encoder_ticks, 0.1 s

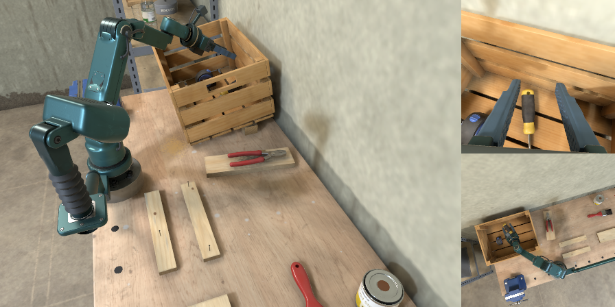R joints -45 30 93 -80 25 -83, 424 278 211, 80 22 -55, 25 -97 -1, 48. Camera 106 -759 682, 22 73 -64, 95 -31 -3
1537,2385,3108,1143,2330,1104,48

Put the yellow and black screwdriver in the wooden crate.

1481,2375,2994,1353,2449,902,48
